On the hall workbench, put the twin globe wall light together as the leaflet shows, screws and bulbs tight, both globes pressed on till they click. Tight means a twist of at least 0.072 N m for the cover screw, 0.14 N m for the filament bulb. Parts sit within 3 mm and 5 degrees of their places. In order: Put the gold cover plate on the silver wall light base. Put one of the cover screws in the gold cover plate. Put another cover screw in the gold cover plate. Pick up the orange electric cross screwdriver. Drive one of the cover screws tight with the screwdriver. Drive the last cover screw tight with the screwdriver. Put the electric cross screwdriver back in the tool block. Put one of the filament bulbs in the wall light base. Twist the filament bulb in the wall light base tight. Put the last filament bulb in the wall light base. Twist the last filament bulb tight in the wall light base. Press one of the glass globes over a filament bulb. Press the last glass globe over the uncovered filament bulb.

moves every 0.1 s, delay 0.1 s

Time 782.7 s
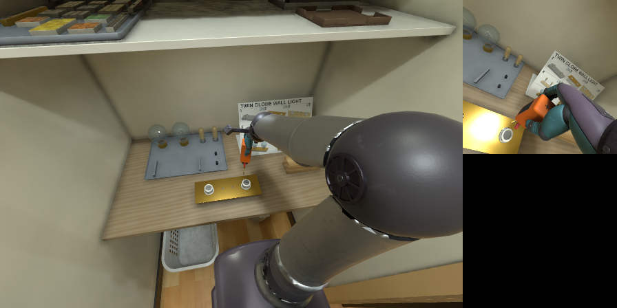C549 R515630373497600498498502600035t525521624i523573625m506570625r490543556l478542551e529531272

R572496533501494500500
R572495531501494500500e530507529
R573494528501494500500
R574493526501494500500
R575492523501493500500
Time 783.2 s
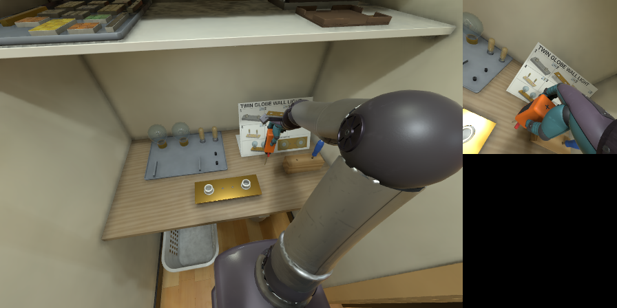C549 R545629387498600498489502599035t525521624i523573625m506570625r490543556l478542551e541533285

R575492520501493500500
R573493517501494500500
R570494513501494500500
R560497509500495499500
R550500506500495499500
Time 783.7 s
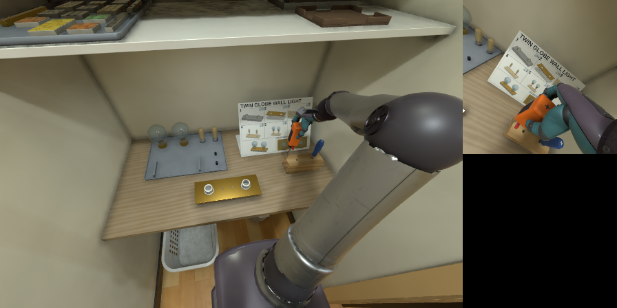C549 R570627394497600498481501598035t525521624i523573625m506570625r490543556l478542551e552538292

R536504503500496499500
R524507501501497500500
R513506500
hold
hold
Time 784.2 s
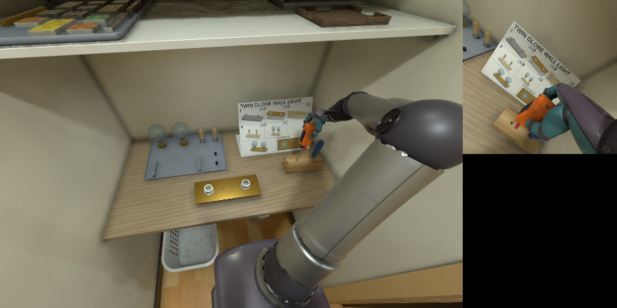C549 R583629395498600498477501597035t525521624i523573625m506570625r490543556l478542551e561542295

hold
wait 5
R498498498
hold
hold
hold
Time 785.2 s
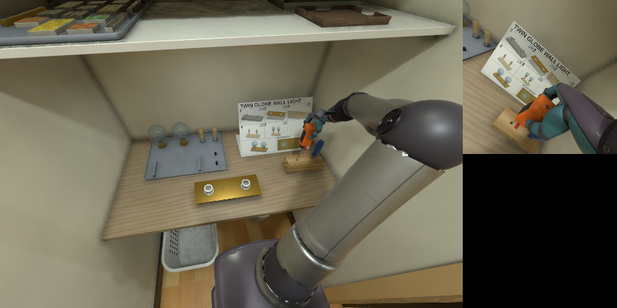C549 R583629395498600499477501597035t525521624i523573625m506570625r490543556l478542551e562543295

R499498499
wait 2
R500505499500495500500
R500513499500491500500
R500520499500491500500
R500523499
R500524499
